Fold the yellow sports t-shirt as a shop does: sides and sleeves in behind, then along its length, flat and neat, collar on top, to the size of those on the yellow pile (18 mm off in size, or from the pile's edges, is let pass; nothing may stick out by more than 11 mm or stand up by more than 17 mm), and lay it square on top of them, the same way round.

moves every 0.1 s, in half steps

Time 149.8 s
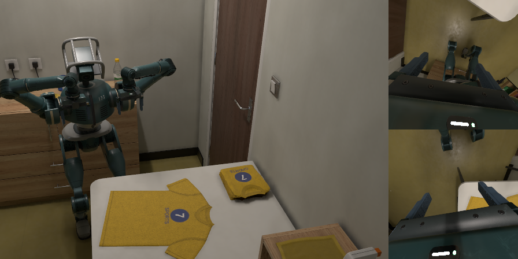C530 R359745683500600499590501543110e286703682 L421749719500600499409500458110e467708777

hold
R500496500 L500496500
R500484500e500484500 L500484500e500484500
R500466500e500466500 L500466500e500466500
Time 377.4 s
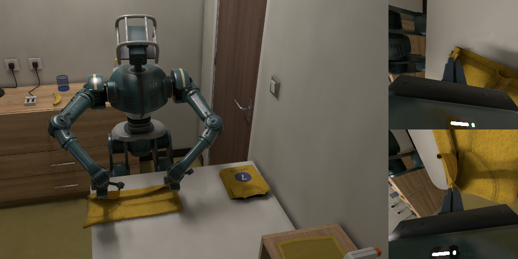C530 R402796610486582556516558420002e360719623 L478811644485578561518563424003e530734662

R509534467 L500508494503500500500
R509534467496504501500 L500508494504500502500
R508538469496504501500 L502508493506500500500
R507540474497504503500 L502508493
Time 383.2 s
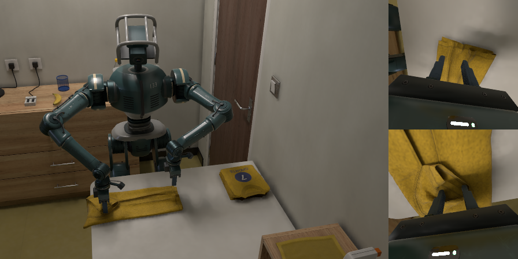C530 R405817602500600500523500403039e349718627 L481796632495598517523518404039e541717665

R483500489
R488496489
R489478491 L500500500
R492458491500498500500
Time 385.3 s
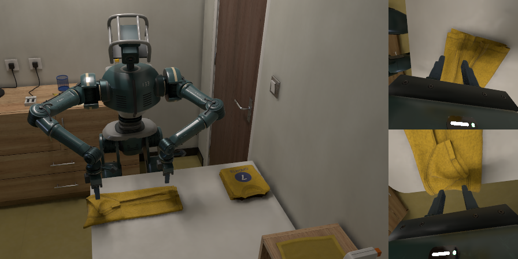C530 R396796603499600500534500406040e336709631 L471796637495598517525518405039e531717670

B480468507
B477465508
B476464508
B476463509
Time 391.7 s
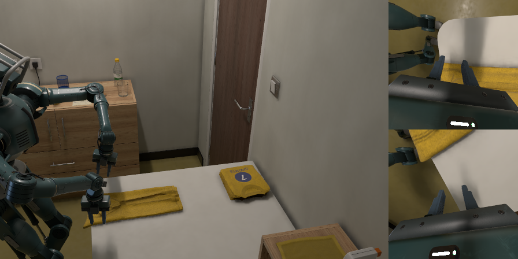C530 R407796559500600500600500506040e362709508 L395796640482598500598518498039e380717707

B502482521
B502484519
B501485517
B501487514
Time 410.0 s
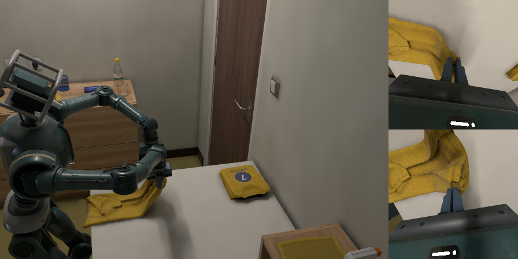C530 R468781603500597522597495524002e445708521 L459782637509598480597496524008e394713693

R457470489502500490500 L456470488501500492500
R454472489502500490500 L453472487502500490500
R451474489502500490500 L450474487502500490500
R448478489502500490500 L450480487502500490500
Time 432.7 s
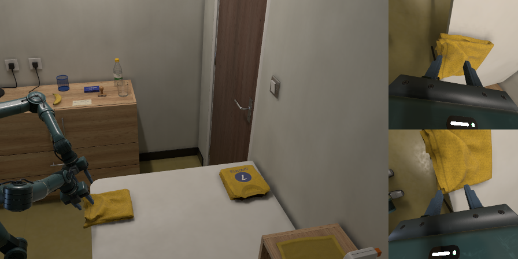C530 R389795584531590530590462522050e362712501 L381795618540591488590463522050e315719680

R500500500e499508496 Le498508504
Re499508496 Le498508504
Re499510496 L500500500e498512504
Re499510496 Le498512504
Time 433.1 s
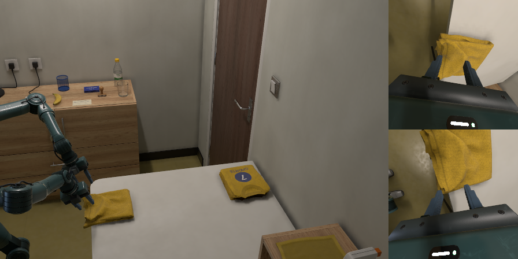C530 R389794584531590530590462522050e362713500 L381795618540591488590463522050e314721681

Re498512494 Le497512503
R500498500e496512495 L500498500e495512504
Re496514495 Le495516504
Re496516493 Le495518504
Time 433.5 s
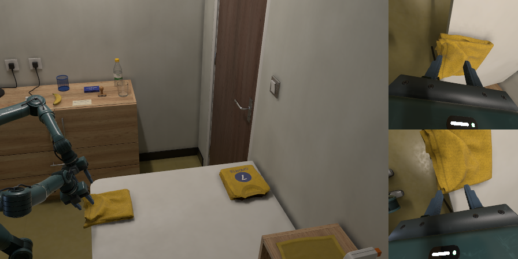C530 R389794584531590530590462522050e361716499 L381795618541591488590463522050e314724681

Re496516493 Le497516503
Re496516495 Le497518503
Re496518495 L502500499e497520503
Re496518495 Le497518503
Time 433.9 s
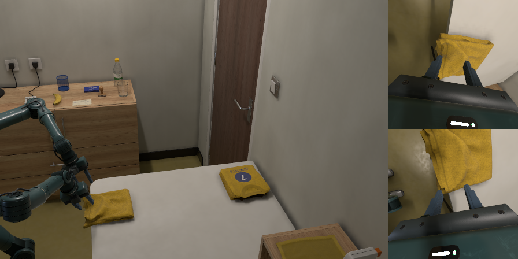C530 R389794584531590530590462522050e360720497 L381795618540591488590463522050e313728682

Re496516495 Le496516501
Re495518497 Le494518502
Re493522495 Le494520502
R501498502e493524495 Le494522502
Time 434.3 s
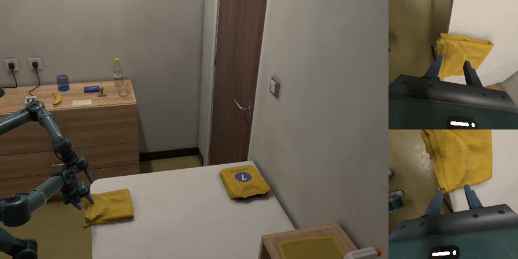C530 R389795584531590530590462522050e359724496 L381795618541591488590463522050e312732682

Re493524495 L501498502500498500500e496524501
R500500500e493524495 Le496524501
Re493522495 L502498499e496524501
Re493524495 Le496524501
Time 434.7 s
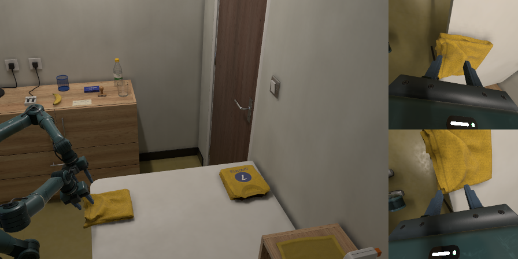C530 R389794584531590530590462522050e358729495 L381794618541591488590463523050e311737682

Re493524495 Le494522500
R500500500501500502500e493524495 Le494524500
Re493524498 Le496524498
Re493526498 Le496524498
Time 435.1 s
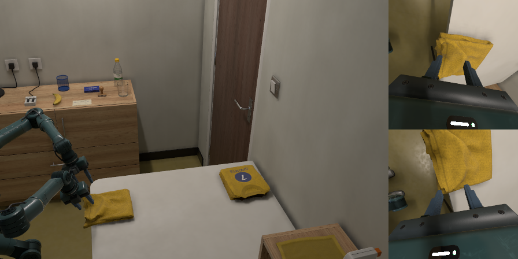C530 R389794584530590530590462522050e356734495 L381794618541591488590463523050e310742682

Re494526500 Le496524498
R498498501e494524500 Le496524498
Re494524500 Le496524498
Re493524501 Le496524498
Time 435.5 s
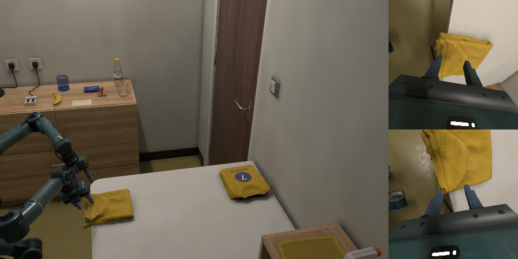C530 R389794584531590530590462522050e355740494 L381794618541591488590463523050e309747682

Re494526502 Le496524495
Re494528502 Le496524495
Re494528502 Le496526495
Re494528502 Le496526495
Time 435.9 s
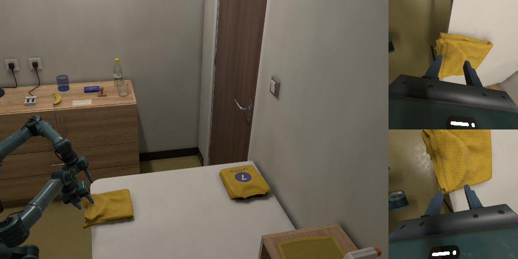C530 R389794584531590530590462522050e354745495 L381794618541591488590463523050e309752680

Re494526502 L502500499e498526494
Re493526504 Le498524494
Re493526504 Le498524494
R500502500e494526505 Le498526494
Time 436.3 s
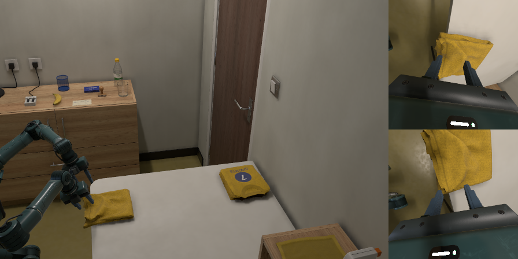C530 R389794584531590530590462522050e352751495 L381795618541591488590463522050e309758679

Re494526505 L500500500497500500500e498524494
Re494522505 Le498520494
Re495518504 L500500500500500500500e498518494
Re495516504 L500500500e500514494
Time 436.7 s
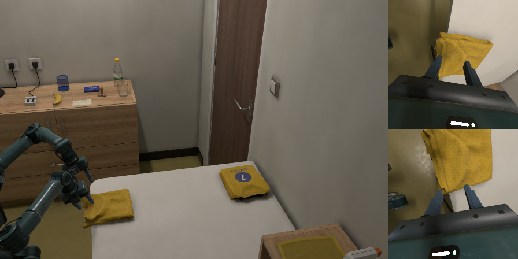C530 R389794584531590530590462522050e351756496 L381794618541590487590463523050e308762678

Re497516503 Le500514494
Re497514503 Le500512494
Re497512503 Le499510496
hold
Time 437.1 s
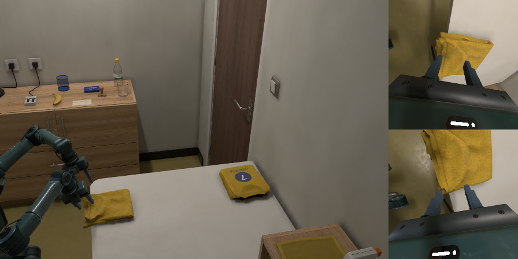C530 R389794584531590530590462522050e350759497 L381795618541590488590463523050e308765677

R500502500e498508501 Le500508497
Re498508501
hold
hold
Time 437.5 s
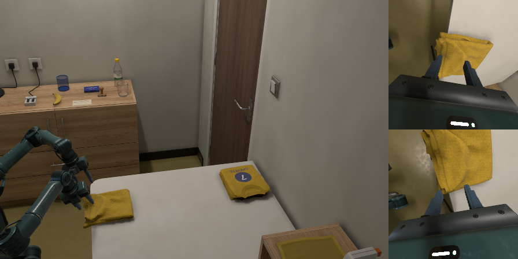C530 R389794584531590530590462522050e350760497 L381794618541591488590463523050e308766676

hold
hold
R482512494502498487511 L483514496502500487511
R464522488505500475522 L464524491505500475522
R457526486508500469500 L457526492508500469500
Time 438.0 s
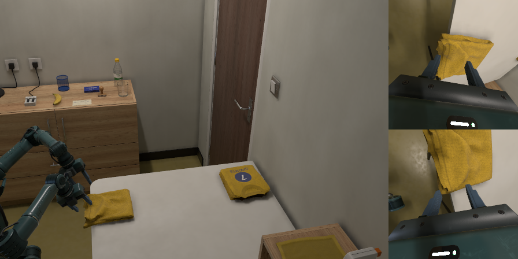C530 R385797582539587531586454522061e348760493 L377797617549587489586454522062e304767680

R465528490507500471521 L464526491508500469521
R472532492507500471500 L471530493508500469500
R476532494507500471512 L475534495508500469512
R485536494507500471500 L483538496508500469500
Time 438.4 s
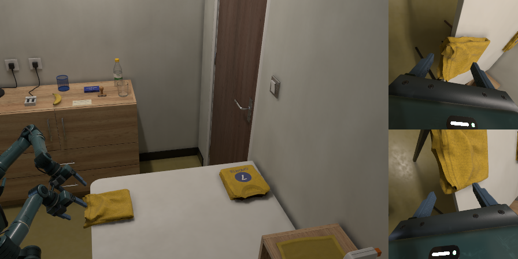C530 R379803581556574536574435519090e346760486 L370803616567574495573434519091e299769685

R489540496507500471510 L489540496507500471510
R492546496505500469500 L492542496507502471500
R493546498507500468510 L492546499510502471510
R496540498508500469500e515522518 L494542500508500469500
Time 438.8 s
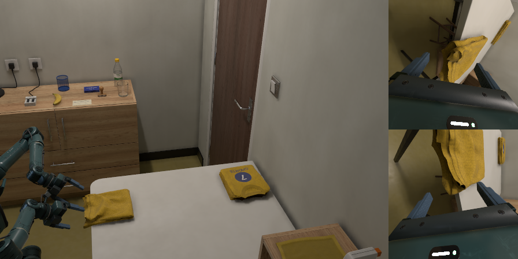C530 R377812580571558540557419515109e348764485 L368812615582558498557419514110e300774687

R497534500507500471500 L499534498507500471500e517526496
R505526503505500478500 L506526500505500478500
R514520504504500486500 L513520502504500486500
R524518506502500490500 L521518506505500490500
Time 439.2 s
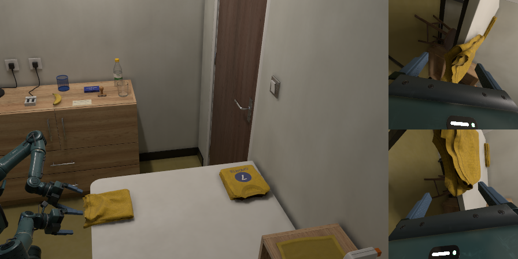C530 R377818580579544542543410511110e352769489 L369818615590543500543410511110e303779687

R528514505501500492500 L528514508504500492500
R519508504500500494500 L521508506
hold
hold
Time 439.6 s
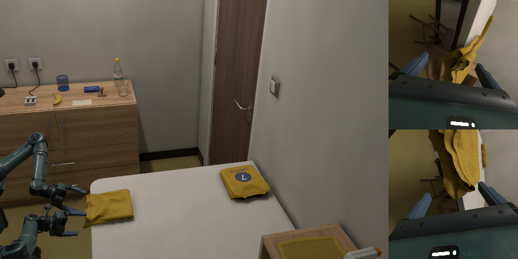C530 R381820581581540543540409510110e353771490 L373820616592540500540409510110e304781687

hold
R524500506 L522500505
R546500514500502500500 L546500511500500497500
R551500514e504502507 L552502511
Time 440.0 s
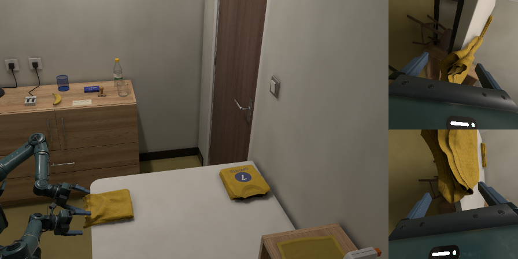C530 R386820583581540542540409510110e354772490 L377820617592539501539408510110e304782687

R543498511e502498506 L543500511e503496495
R532496507e501498502 L532496507e502492496
R522498505e501500502 L524496506
R510494502 L511494504
